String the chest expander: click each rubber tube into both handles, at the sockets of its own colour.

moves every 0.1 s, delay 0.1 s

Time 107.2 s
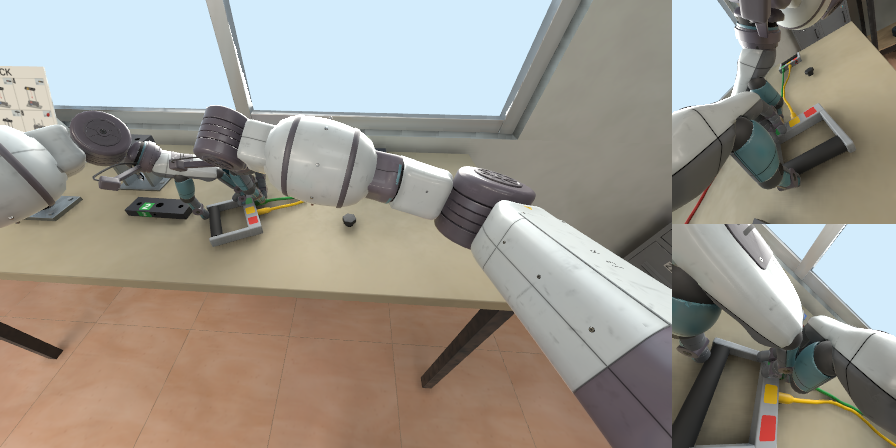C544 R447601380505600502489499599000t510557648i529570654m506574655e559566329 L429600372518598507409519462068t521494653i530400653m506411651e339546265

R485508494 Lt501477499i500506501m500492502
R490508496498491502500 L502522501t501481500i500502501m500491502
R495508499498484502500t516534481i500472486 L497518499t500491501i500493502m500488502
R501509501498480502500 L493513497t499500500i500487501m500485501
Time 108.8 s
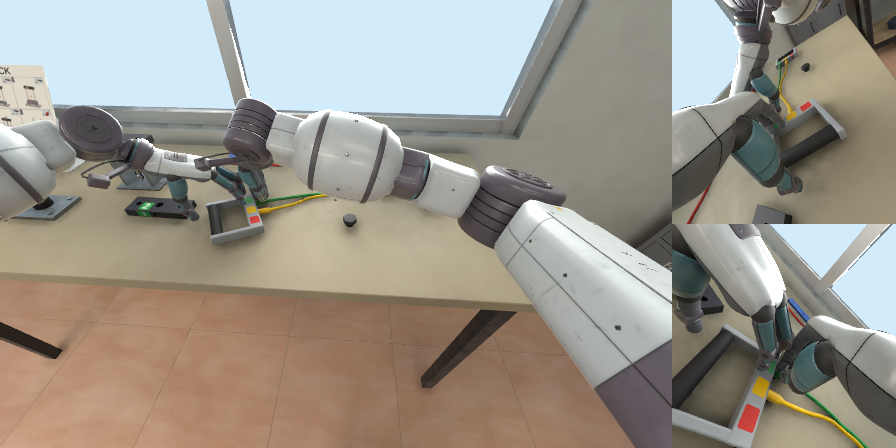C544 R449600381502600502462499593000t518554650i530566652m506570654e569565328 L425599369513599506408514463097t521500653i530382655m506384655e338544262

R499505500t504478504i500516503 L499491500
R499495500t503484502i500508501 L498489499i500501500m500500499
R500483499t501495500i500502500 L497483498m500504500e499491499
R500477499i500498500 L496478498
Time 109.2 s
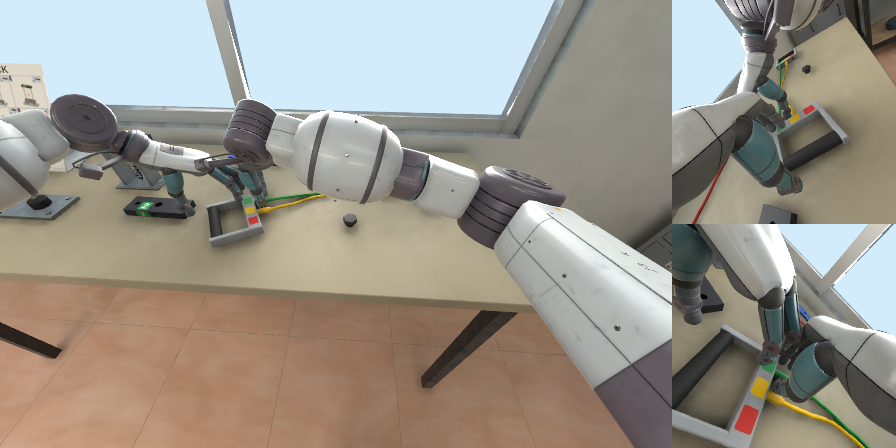C544 R449600380502600502462499592031t522531654i530583655m506582654e569565327 L425595369512599505408513463098t521500653i530384655m506380655e338543262

R500474500t499503500 L496476498m500503500
R500474500t499503500 L496480499
R500477501 L498487499
R500481500e499488503 L499495500
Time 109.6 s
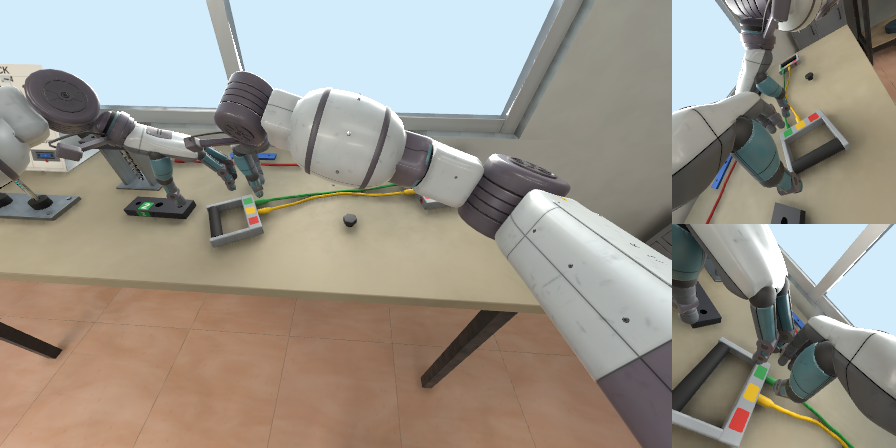C544 R449591380502600502462499592028t522533653i530581655m506582654e569561328 L424587368511599505408512463096t521500653i530384655m506383655e337540261

R500489500e499489503 L500500500
R500495500e500496501
hold
hold
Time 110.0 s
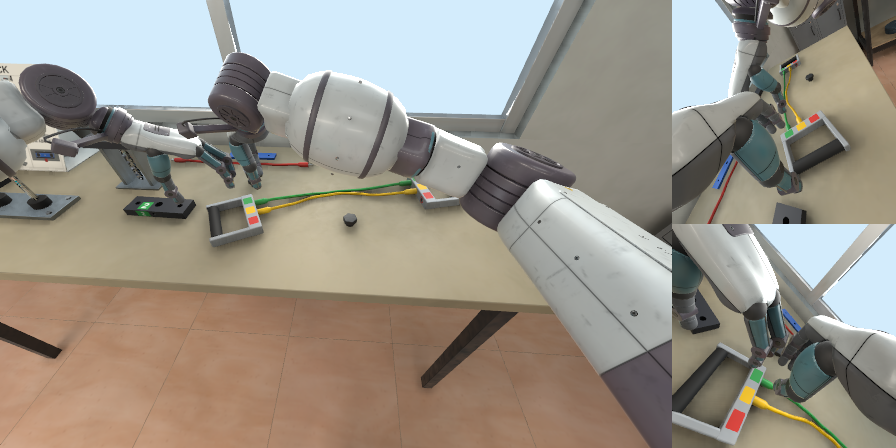C544 R449585380502600502462499592027t521534653i530581655m506582654e568557329 L423585368511599505408512463096t521500653i530384655m506383655e337539261

hold
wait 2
R500500498
R500499498
hold
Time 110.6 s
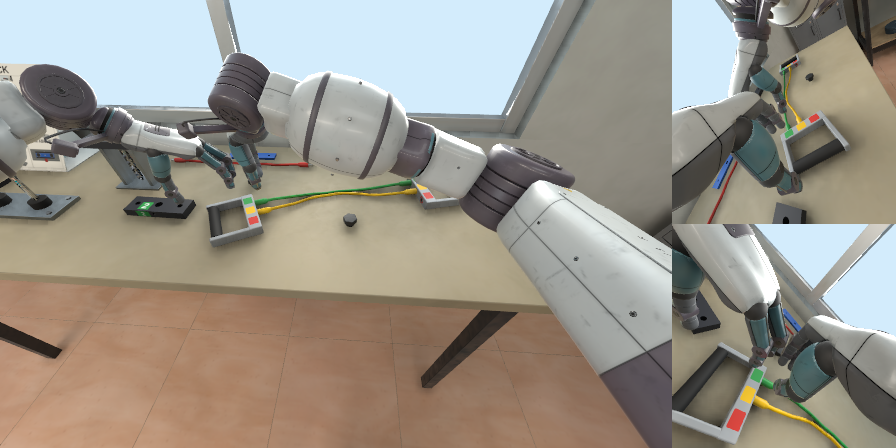C544 R449585380502600502462499592027t521534653i530581655m506582654e568557329 L423585368511599505408512463096t521500653i530384655m506383655e337539261

R500500500
hold
Li500501500
R505504502t500496500i500504499m500504500 L493500496t500497500i500504500m500504500
R513509505499499501500 L482499488t500496500i500505500m500505500
R517512507499499502500t500497500 L470498481500499500500t500496500i500505500m500505500
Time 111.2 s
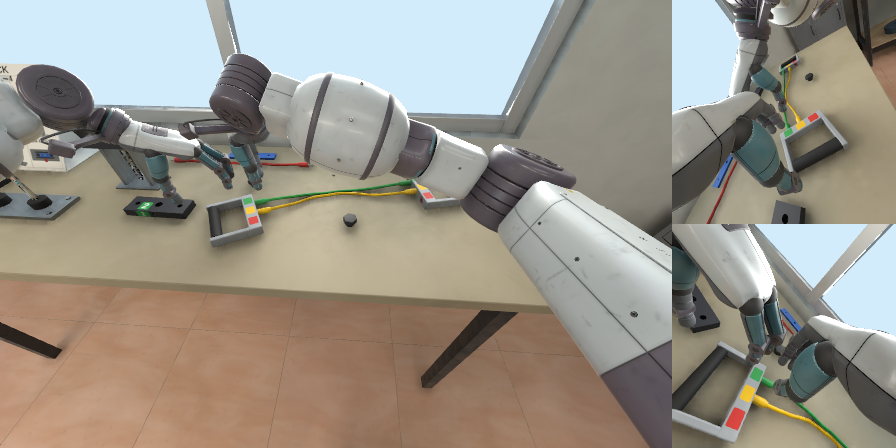C544 R450586380502600502462499592030t521533653i530583655m506584654e569557329 L421585367511599505408512463093t521499653i530386654m506385655e337539260

R516510506499499502500 L463497476t500499500i500501500m500500499e487494466
R511507504 L461497475500499500500t500486501i500509501m500505500e487492463
L462497476500499500500t500499500i500501500m500502500
R500501500 L466498478t500494500i500505500m500503500
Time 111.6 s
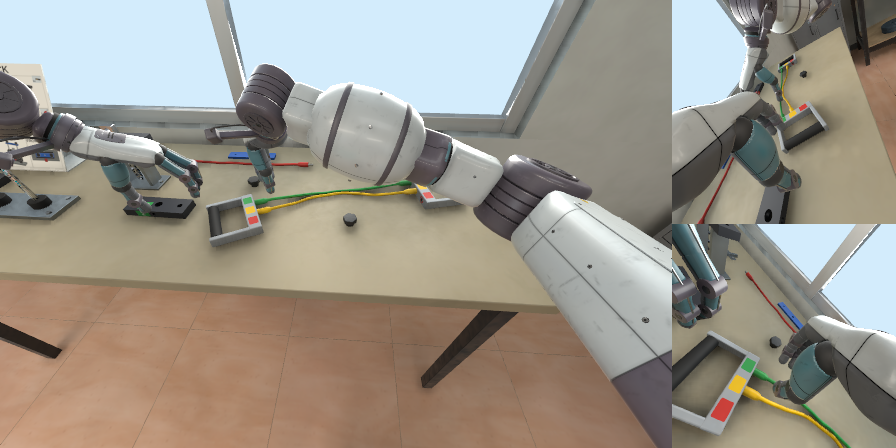C544 R456589382500600500460500592034t521531653i530585654m506586654e575561327 L406583357511599506408513462080t521491654i530392655m506390654e332537247

L470498481499499500500t500505499i500496499m500499500
L475499485
L480499488i500497500
L487499492
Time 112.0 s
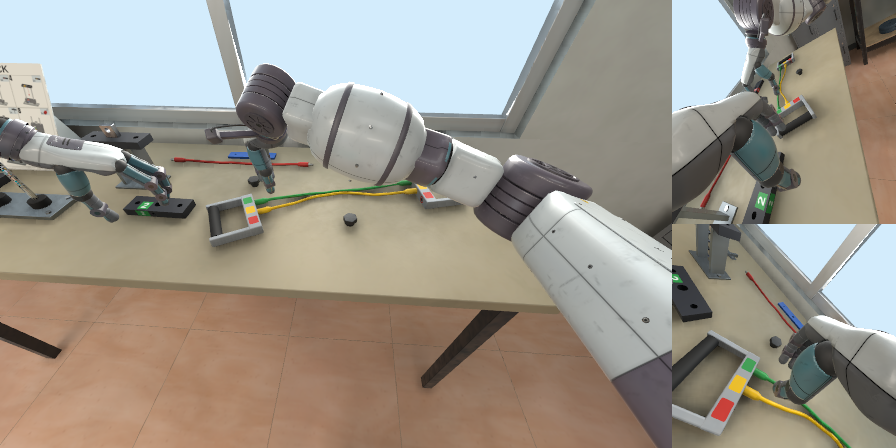C544 R456589382500600500460500592034t521531653i530585654m506586654e575561327 L395582350511599505409513460083t521494653i530390654m506390654e329536235

hold
L499500500
hold
Rt500502500i500501500
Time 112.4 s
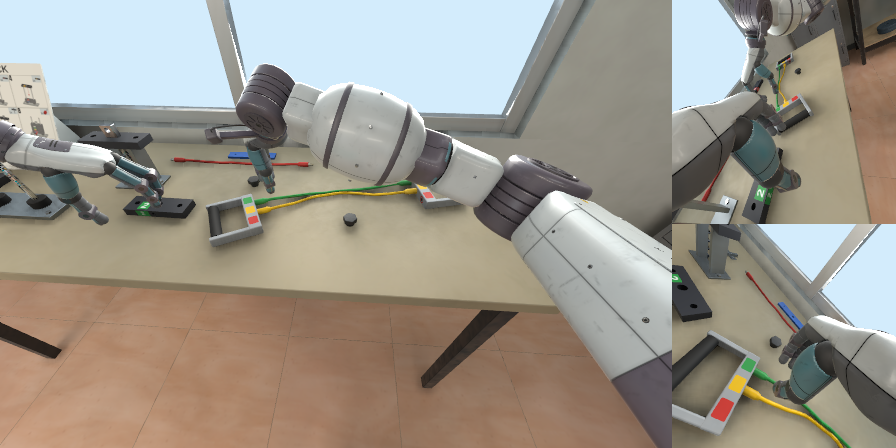C544 R456589382500600500460500592034t521531653i530585654m506586654e575561327 L392582348511599505409512461084t521494653i530390655m506390654e328536232

R496506498t500505500i500498500m500497500
R490515496t500505500i500497500m500496500e495505499
R488524495t500504500m500496500
R490525496i500497500m500496500
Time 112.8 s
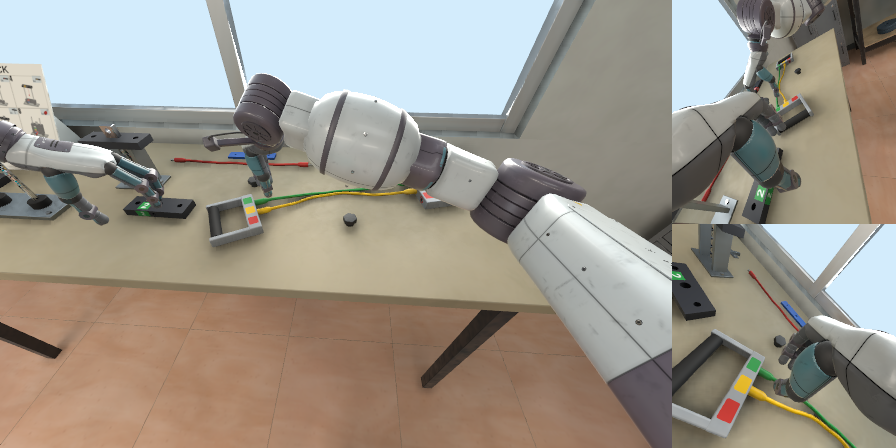C544 R453594381500600500460500592027t521535653i530583654m506583654e574562327 L392583349511599505409512461084t521494653i530390655m506390654e328536232

R495524497t500499500i500501500m500501500
R498520499t501511497i500494499m500497499
R500513500t500501500i500500501m500499500
Rt500502499i500499500m500499500
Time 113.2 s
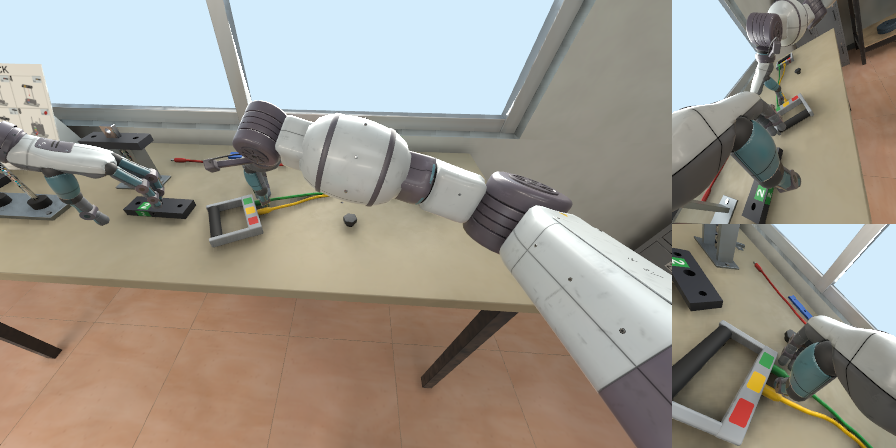C544 R451603380500600500461500592020t522540652i530580654m506580654e572567326 L392583349511599505409512461084t521494653i530390655m506390654e328536232

Rt501513497i500493498m500496499
R500502500t502517495i500489497m500494498
Ri500490497
Rt501508498i500494499m500498500
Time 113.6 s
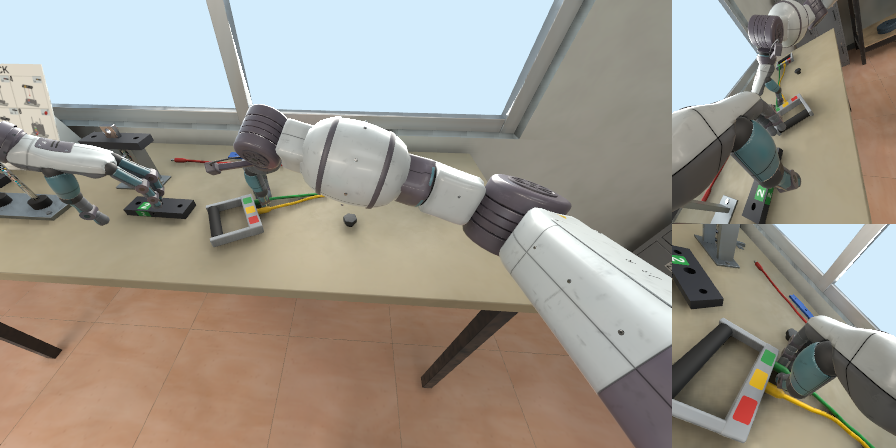C544 R451603380500600500461500592011t522546651i530577653m506577653e572568326 L392583349511599505409512461084t521494653i530390655m506390654e328536232

Rt500501500i500498500m500501501 L503501502
Rt500495502i500502501m500502502 L513504508
Rt500496501i500501500 L523506515
Ri500501500 L532509521
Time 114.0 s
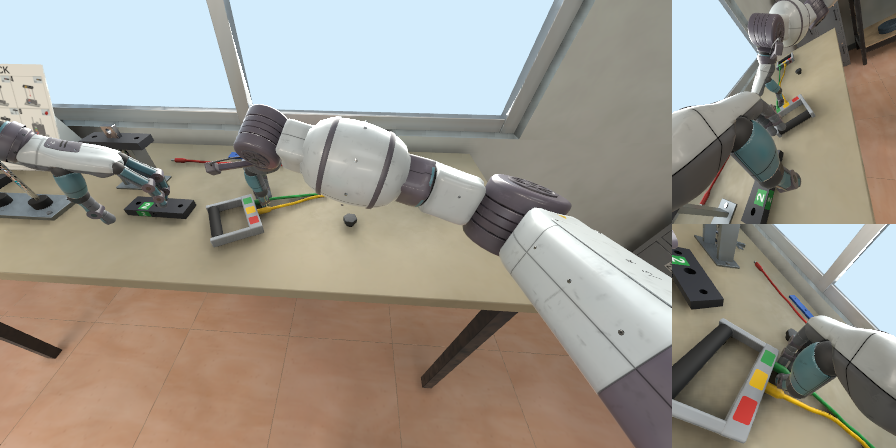C544 R451603380500600501461499592012t522545652i530578654m506576654e573568326 L394583350511599505409512460084t521494653i530390655m506390654e329536234

L536510524
L536510523
L533508521e509501529
L529507518
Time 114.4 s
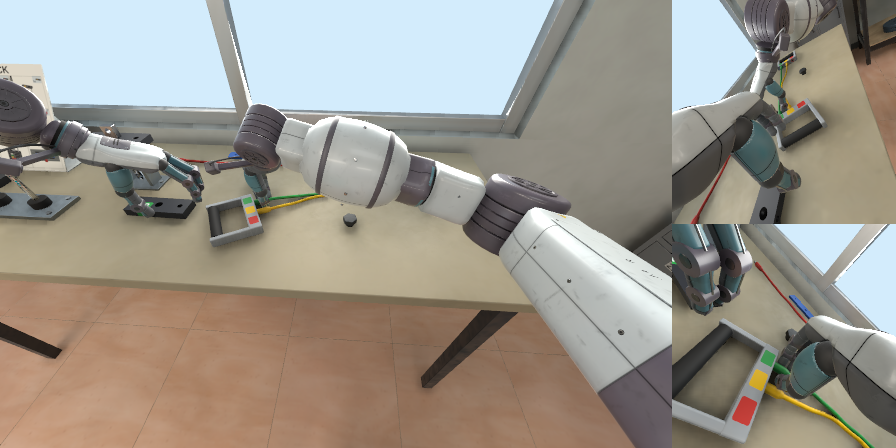C544 R451603380500600500461500592014t522543652i530578654m506577655e572568326 L408587359511599504409512460084t521494653i530390655m506390654e332539247

L525505516
L520505513
L515504510
hold
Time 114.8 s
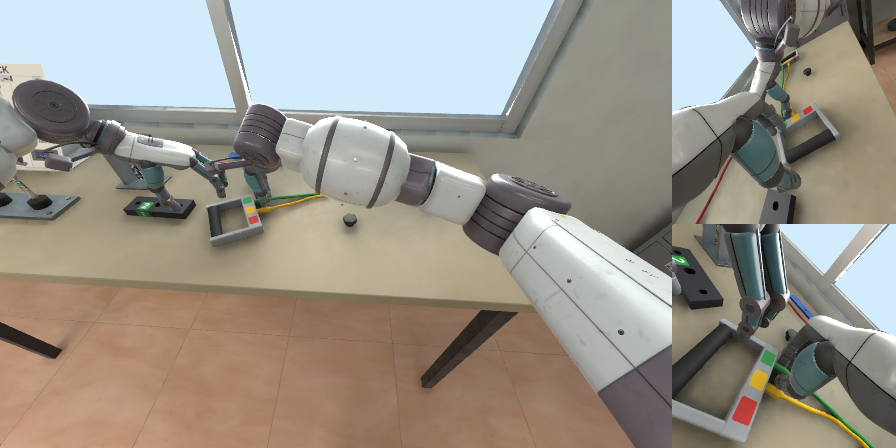C544 R451603380500600500461500592014t522543652i530578654m506577655e572568326 L420590366511599504409512461084t521494653i530390655m506390654e335539257

L502501502
hold
Rt499495501m500502500 L500500500
L502502501
L508508504
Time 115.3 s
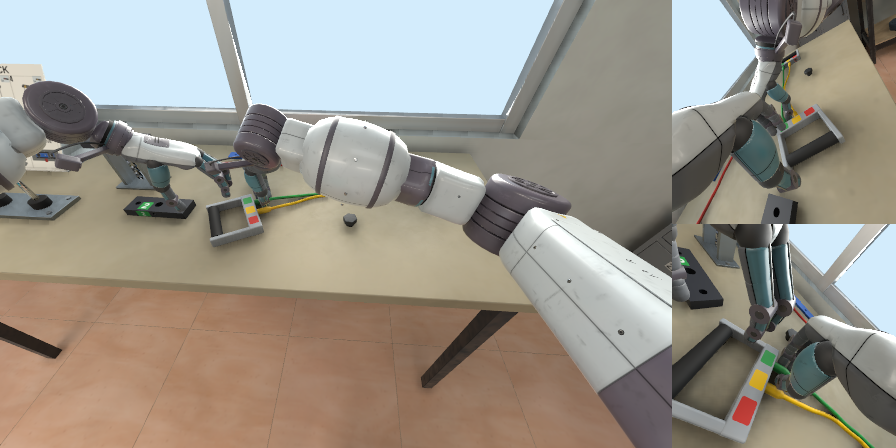C544 R451603380500600500461500592015t522543652i530579654m506578655e572568326 L421590367511599505409512461084t521494653i530390655m506390654e336540258

L514515506
Rt500494501i500501501 L518518507
Rt500493501 L516518507
Rt500492502 L509518504
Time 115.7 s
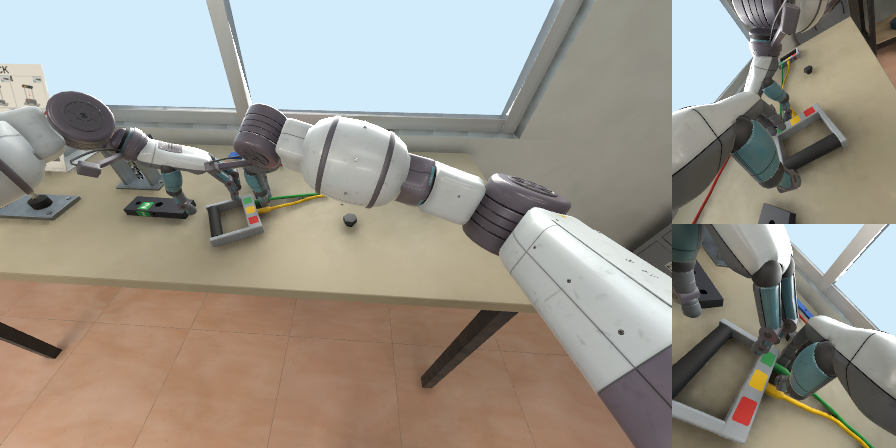C544 R451603380500600500461500592017t522541652i530579654m506579655e572568326 L426595369511599505409512460084t521494653i530390655m506390654e338542262

L503520501
Rt499494501 L500521500e500505499
L499526500e501502502
Rt499493501 L499525500e502502504
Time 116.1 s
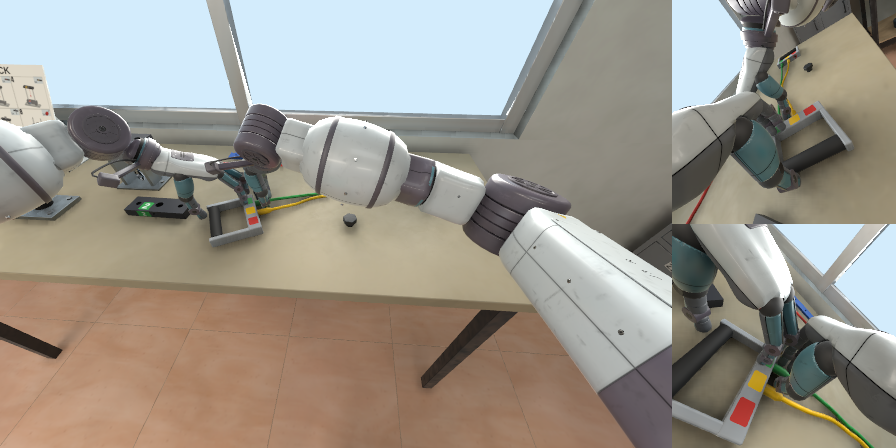C544 R451603381500600501461499592020t521538653i530579655m506579655e572568327 L429600370513599507409515461084t521494653i530390654m506390653e339544264

L500524500m499500502
hold
Rt500492502 Lm499501503
Rt501491502 Lt500497500i500504500m500503502
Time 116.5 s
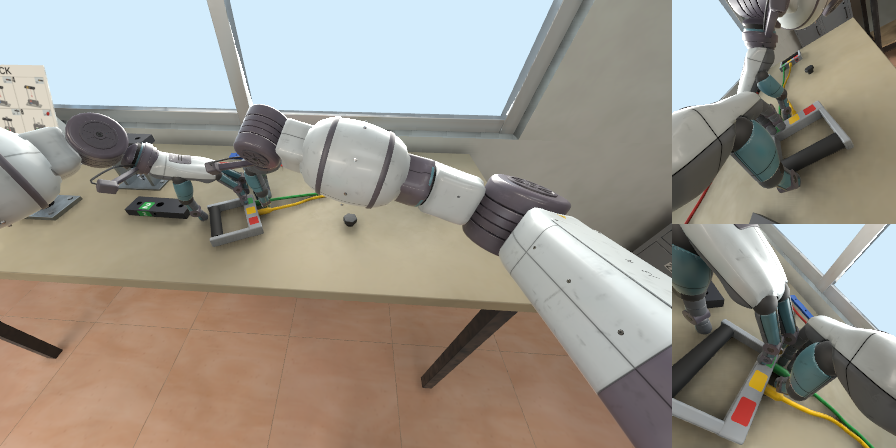C544 R451603381500600501461499592020t521539653i530579655m506579655e572568327 L429600371517598509410519461085t521495653i530389654m506389653e338545263

L502523501t500493501i500506501
L503523502t501479499i500514500m500507501
Rt500491501 Lt502468497i500522500m500511501
Rt500490501 L502523501t501475498i500517500m500508501
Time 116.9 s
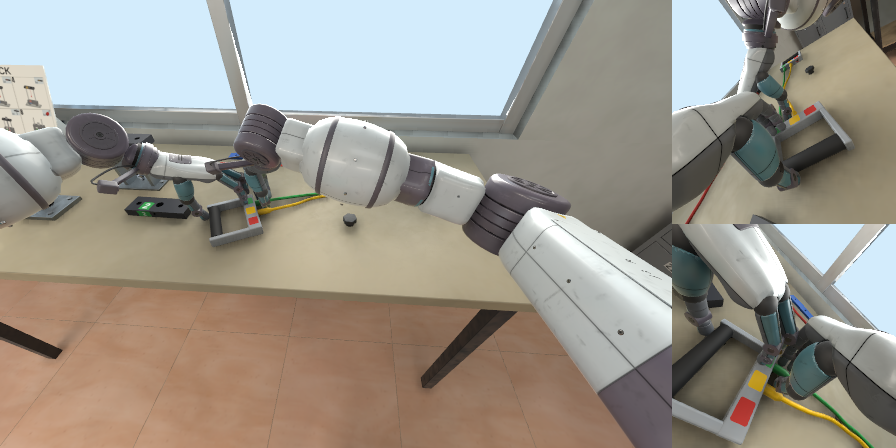C544 R451603381500600501461499592021t522538653i530579655m506579655e572568327 L429600371517598509410520461081t522492653i530391654m506391653e338545263

Lt501477498
Lt501482499i499514500m499507501
Rt500498501i500497500m500497500 Lt501486499i499511500m499506501
Rt500503501i500494500m500495500 Lt501488500i499510500m499505501
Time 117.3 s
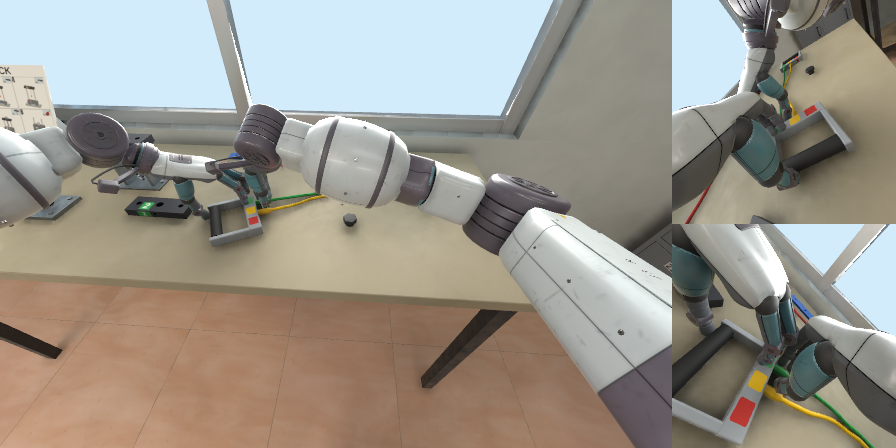C544 R451603381500600501461499592022t521537653i530579655m506579655e572568327 L429600371518598509410520461079t521491653i530391654m507391653e338545263

Rt500504500i500494500m500495500 Lt501490500i500508500m500504501
Rt500505500i500494500m500495500 Lt501492500i500507500m500503501
Rt500506500i500499499m500495500 Lt501494500i500506501m500502501
Rt500505500i500499499m500495500 Lt501495500i500505501
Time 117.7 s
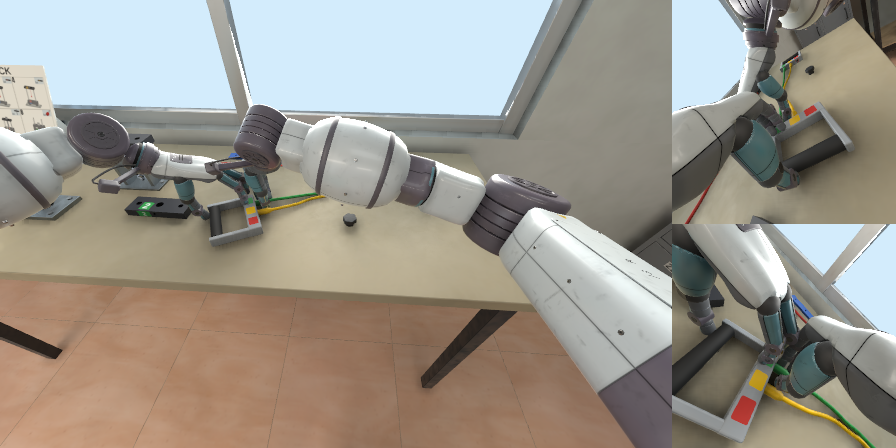C544 R451603381500600501461499592014t521541653i530576656m506574655e572568327 L429600371517598509410519461080t521492653i530391654m506391653e338545263

Rt500500499m500498500 Li500504501
Rt502515495i499486496m500495497
Rt504534485i499473490m500488494 Li500505501
Rt507550473i499462482m501482490 Lt501494501
R499503502t508551471i499462481
R497502501m501483491 Lt501493500i500506500
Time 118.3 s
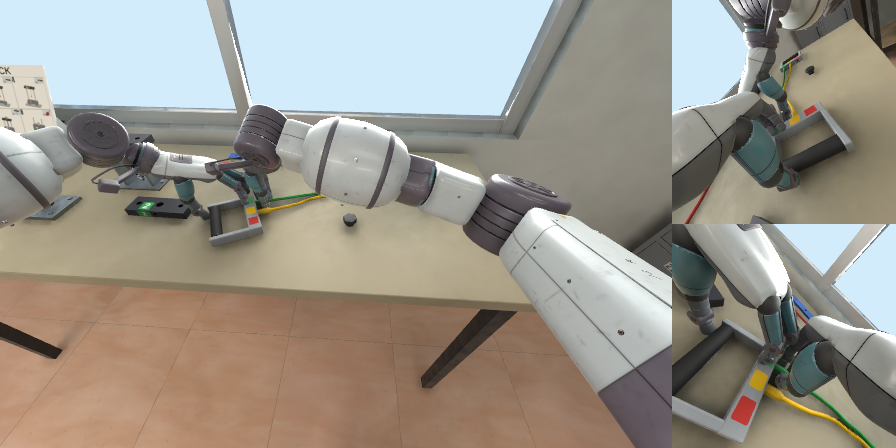C544 R451603381500600501461499592008t521544653i530574655m506571654e572568327 L429600371517598508410519461080t521492653i530391654m506391653e338545263

R494502500500501500500 L502523500496500507500t501488499i500509500m499504501
R491500498500505499500m501482491e489495503 L502523501t501480499i500514500m499507501
R489499497500508498500t509550472i499462481 L503523501t502475498i500516500m500507501
R487499496500508498500 L503523501t501480500i500512501m500505502
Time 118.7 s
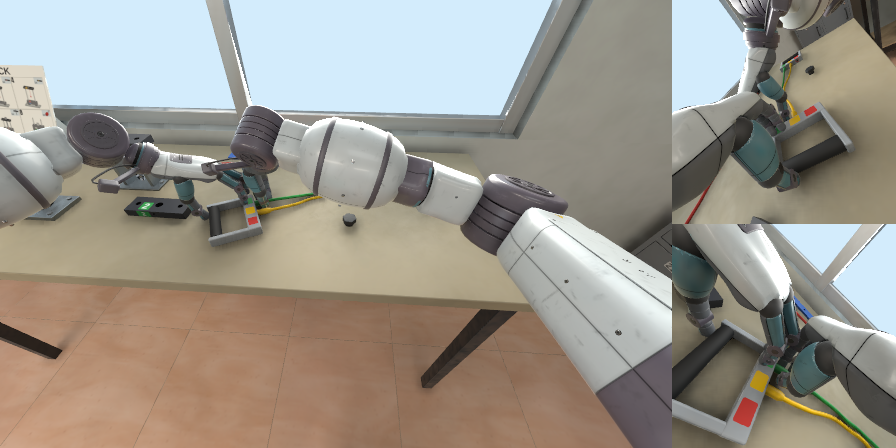C544 R450603380501600501464499593006t520545652i529574655m505571654e570568327 L429600371517598508410519461080t521493653i530392654m506393653e338545263

R485499495500507499500 L503523501t501485500i500508501m500503501
Lt501488500i500506501m499501501
L503524501t501490500i500503501m499500501
R488499495 Lt500491500i500502501m499499501
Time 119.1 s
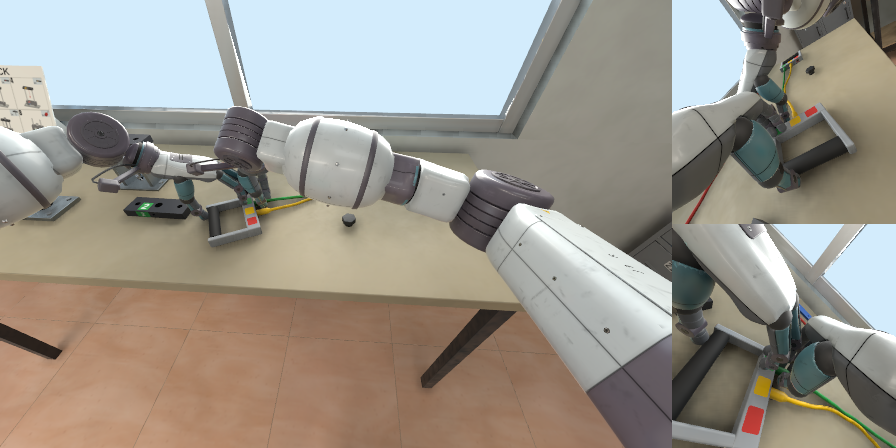C544 R449603380504600502475500597007t518545652i530573655m506572655e566567328 L429600371517598508410519461080t521495653i530394654m506395653e338545263

Lt500492501i500501501m499498502
R487499494500499501500 L503524501t500484500i500505501m500500501
R484499493500502501500 L504524501t502465497i499517499m500506500
R482499492499504501500 L504524502t504446490i499530496m500513499
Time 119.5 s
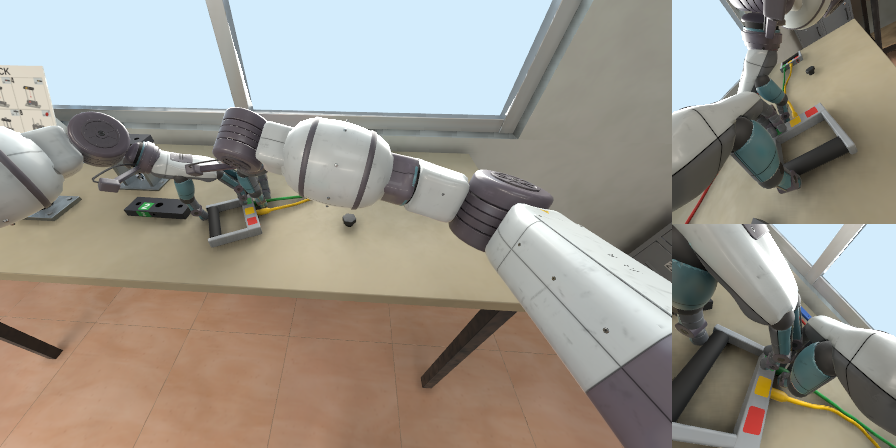C544 R449603380504600502475499597007t518546652i530573655m506573655e565567328 L429600371517598508410519461080t521496653i530395654m506395653e338545263

R480499491499505501500 L505524502t505437485i499535494m500515498
R480499491499504501500 Li499534495
R480499491499502501500t513549472i499462481m501477489 Lt504438486i499532495m500509499
R482499492499501501500 Lt504446489i500527497m500499501
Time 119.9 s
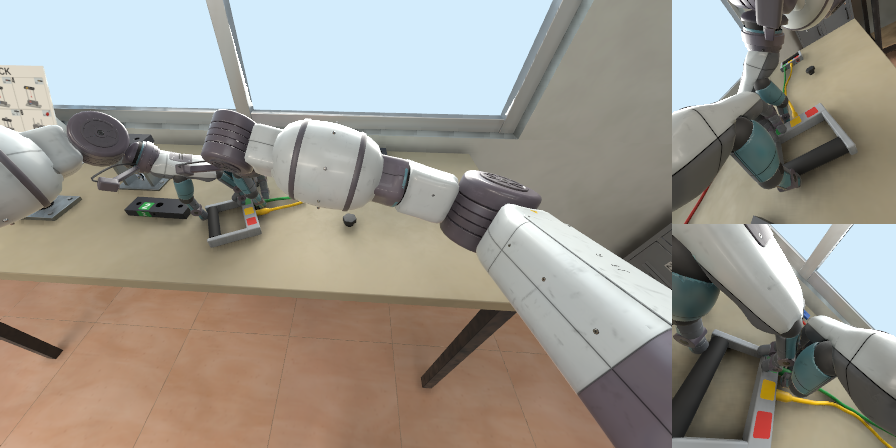C544 R448603379505600502485499599007t512548651i530573655m506576657e562567328 L429600371517598507410519460069t522494653i529399653m506410651e338545263

Lt503454492i500521498m500495501
R485499493t519548473i500462480m506474487 Lt502461495i500515500m500493502
Lt501468497i500509501m500493502
Lt501475499i500504502m500493502
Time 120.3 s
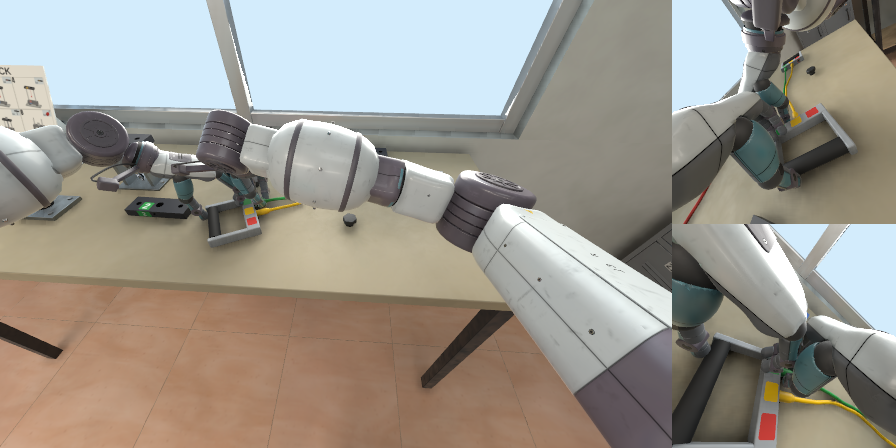C544 R447603379505600502487499599006t509548650i529572655m503577657e560568328 L429600371518598507410519460070t522494653i530403653m506406652e338545263

R486499493 Lt500482500i500498502m500493501
R488499494499495501500 L506524501t500484500i500496502m500493501
R492499496499488502500e508496501 L501521499t500488500i500491502m500490501
R497499499499482502500 L496517497t500496500i500486502m500487501
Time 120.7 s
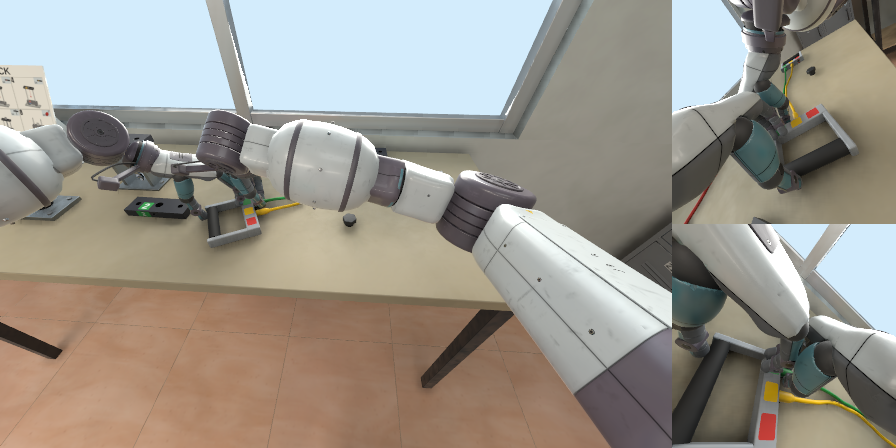C544 R447603379505600502485499599006t509548650i529572655m514577657e560568328 L429599371518598507410519460073t522497653i530404653m506402653e338545263

R502499502499479501500 L493512496t499501500i500484501m499486501
R504499503499481501500 L492509496i500485501m499488501
R504499502499488501500 Li500490500m499489501
Lm499492501
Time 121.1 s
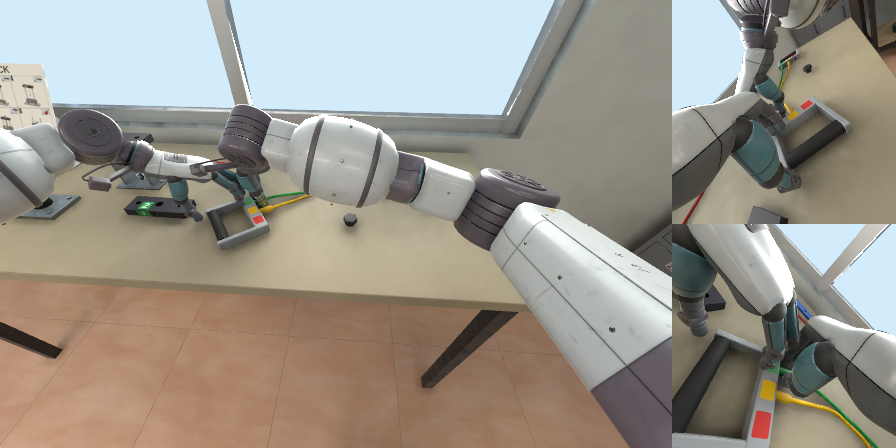C544 R449602380503600502463499593006t511548651i530572655m514576657e568566327 L426600368515599506409516461089t522496653i530385655m507389653e338544261

hold
Li500501500m498495502
Li499502500m498495502
L501508501t500496500m499501502
L504512502t500494500i500506500m499505501
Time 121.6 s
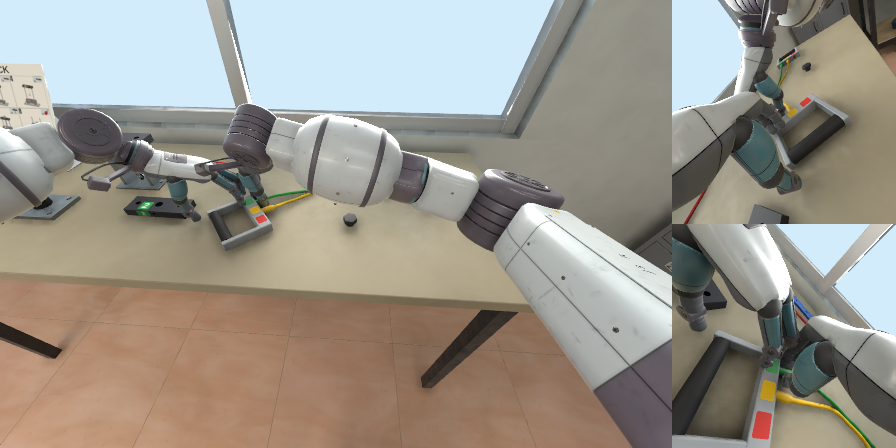C544 R449602380503600502462499592006t511548651i530572655m514576657e569566327 L426600369514599507409515461092t521497653i530384654m506387653e338544261

L506516503m499505501
L507520504i500506500
L507523504t500498500i500502500
L505524503i500504501
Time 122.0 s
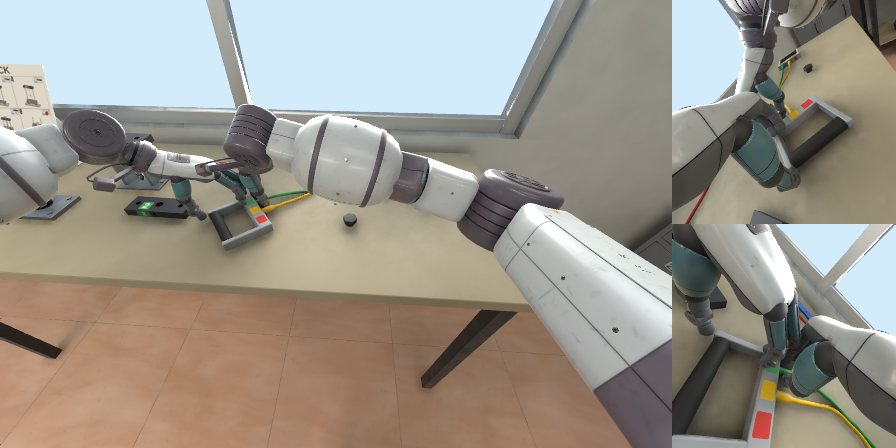C544 R449602380503600502462499592006t511548651i530572655m514577657e569567327 L428600370515599508409517461079t522492653i530390654m507394653e338545262

Lt500499500m499496502
Lm499495502
Lm499494502
Lt500497501m499492503
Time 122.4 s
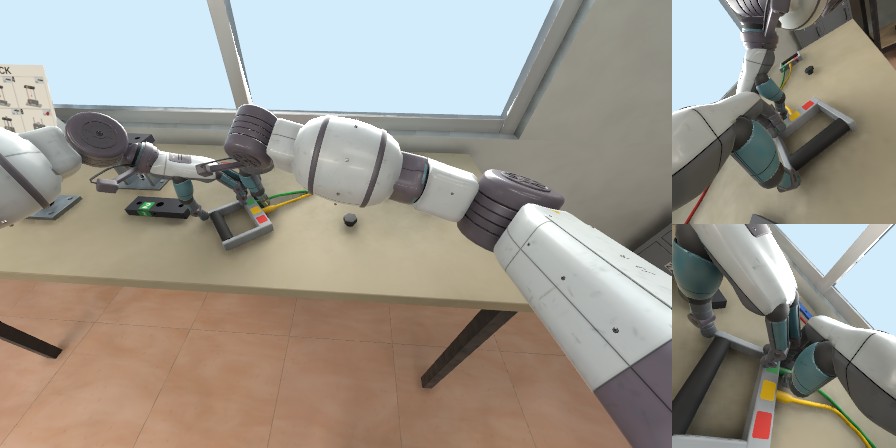C544 R449602380503600502462499592006t511548651i530572655m514577657e570567328 L429600371517598508410519461078t522493653i530392654m507397653e338545263

Li500502501m498492503
R499500500 Lm498491503
R501502501499499502500 Lt499496500i500502501m498490503
R502503501498500502500 Lm498489503
R498501499499504501500 L504523502m498489503
